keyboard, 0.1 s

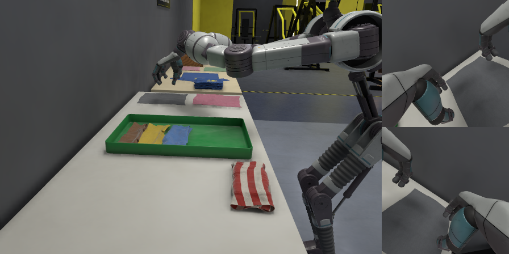R -107 334 1982, 0 100 -1, -100 0 5, 56, tips 21 20 153, 30 96 155, 6 96 154. L -125 333 1779, 1 100 0, 99 -1 -13, 56, tips 21 -20 153, 30 -96 155, 6 -96 154. Base. Camera 465, 1 32 95, 100 -2 0

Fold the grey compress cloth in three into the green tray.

R> a1 f1 w8 L> a2 f1 w9
